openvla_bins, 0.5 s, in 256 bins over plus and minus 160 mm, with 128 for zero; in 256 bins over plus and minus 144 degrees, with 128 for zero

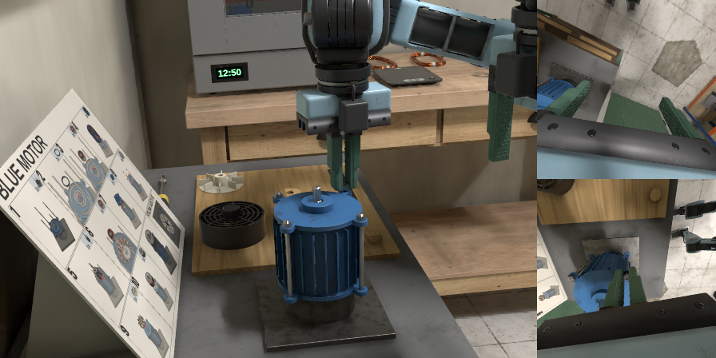R 99 0 840, 5 93 36, 97 -14 22, 9. L 261 -12 616, 6 93 36, 29 33 -90, 110. Base. Camera 479, -6 -93 -36

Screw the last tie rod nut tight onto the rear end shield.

131 128 127 131 177 147 15 128 128 128 128 128 128 255 128 128 128
